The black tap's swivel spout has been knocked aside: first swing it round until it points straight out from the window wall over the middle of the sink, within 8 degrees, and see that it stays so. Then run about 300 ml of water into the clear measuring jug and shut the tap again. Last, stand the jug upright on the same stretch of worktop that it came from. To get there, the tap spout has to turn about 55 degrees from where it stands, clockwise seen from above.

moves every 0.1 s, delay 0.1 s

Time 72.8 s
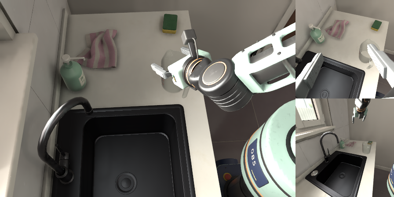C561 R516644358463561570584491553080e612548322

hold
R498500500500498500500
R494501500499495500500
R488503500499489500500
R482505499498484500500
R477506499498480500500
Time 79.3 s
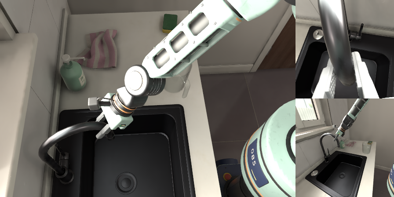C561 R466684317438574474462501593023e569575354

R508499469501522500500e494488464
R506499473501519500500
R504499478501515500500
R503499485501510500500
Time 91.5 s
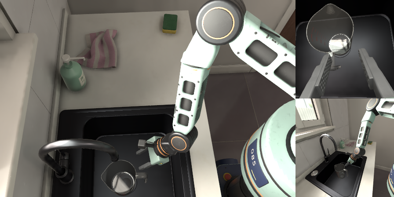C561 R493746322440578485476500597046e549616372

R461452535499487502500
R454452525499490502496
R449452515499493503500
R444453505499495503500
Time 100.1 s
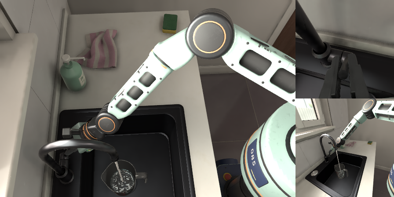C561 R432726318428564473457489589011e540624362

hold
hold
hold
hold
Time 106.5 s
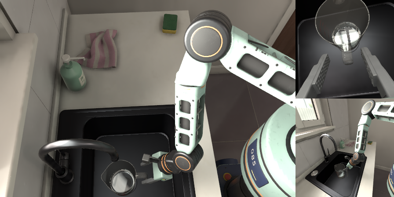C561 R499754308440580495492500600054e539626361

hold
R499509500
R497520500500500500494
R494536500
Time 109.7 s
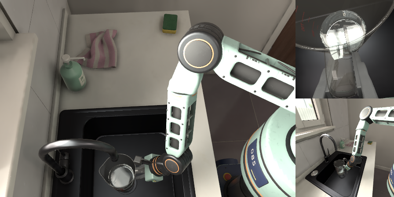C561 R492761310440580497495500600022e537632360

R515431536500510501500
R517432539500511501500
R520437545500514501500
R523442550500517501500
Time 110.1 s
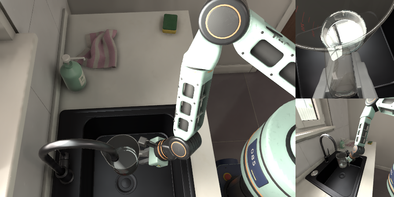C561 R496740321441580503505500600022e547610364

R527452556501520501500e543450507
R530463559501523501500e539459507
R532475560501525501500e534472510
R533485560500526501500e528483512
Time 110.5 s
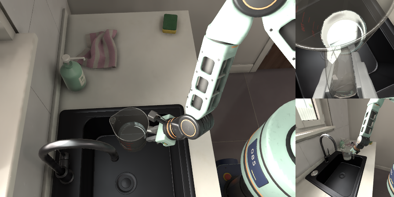C561 R504724337443581515525500597022e560593367

R533492559500527501500e524490514
R534496558500527501500e522494515
R534497558501526501500e521496514
R535497558501526501500e521496513
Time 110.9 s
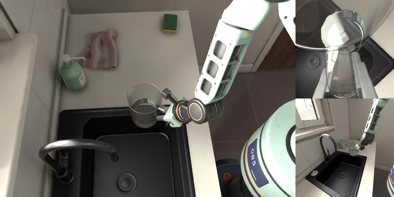C561 R513721355449581530551500586022e568588371

R535498557501526501500
R535498556501526501500
R535500555501526501500
R534502553501525501500
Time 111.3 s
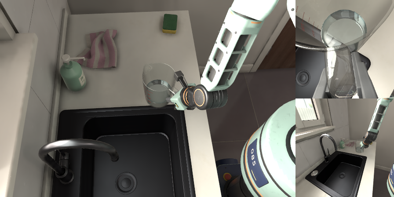C561 R523721373459581543573500569022e575586376

R531511547501522501500
R526521539501519500500
R519529527501513500500
R511531516501508500500
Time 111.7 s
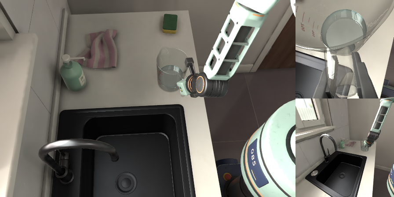C561 R533724389471581552588500548022e579588381

R506528507
R502522503
R501514501
hold
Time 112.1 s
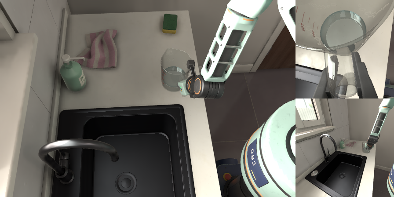C561 R536733393475581554591500542022e576598386

hold
hold
hold
R500500500500500500518
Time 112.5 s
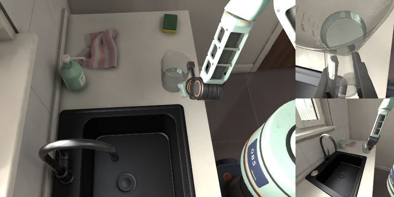C561 R536735393475580554591500542022e575600387

hold
hold
hold
hold
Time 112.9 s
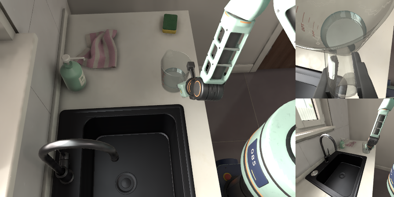C561 R536735393475580554591500542023e575600387

hold
R501496498
R503487494
R506474488500500500506
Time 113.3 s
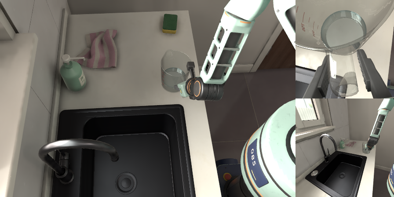C561 R536735393475580554591500542040e575600387

R509460481
R511449476501500500511
R512443473
R512444473
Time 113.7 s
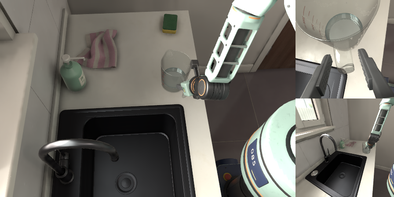C561 R538725389475580554591500542051e578590382

R511449475500500500503
R509459480500500500504e523459464
R507468485
R505479490
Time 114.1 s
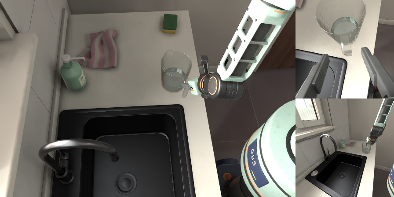C561 R541709381474580555591500542055e585573368

hold
R501494497
hold
hold
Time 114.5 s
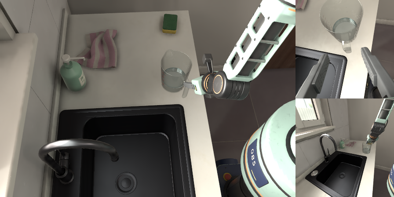C561 R542704378474580555591500542055e589568364

hold
hold
hold
hold
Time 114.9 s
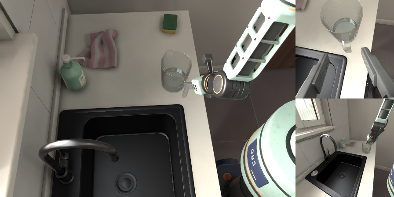C561 R542703378475580555591500542055e589568363

hold
hold
hold
hold
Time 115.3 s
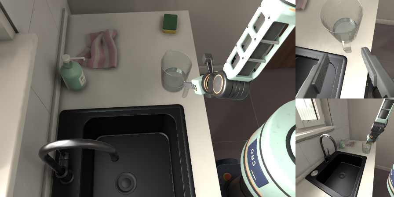C561 R542703378475580555591500542055e589568363

hold
hold
hold
hold
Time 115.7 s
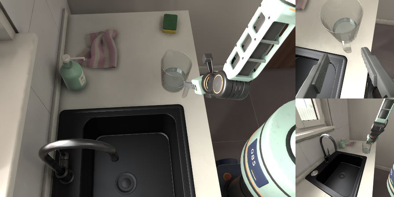C561 R542703378475580555591500542055e589568363

hold
hold
hold
hold
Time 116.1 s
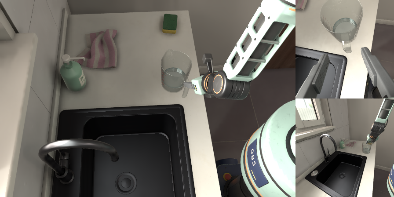C561 R542703378475580555591500542055e589568363

done
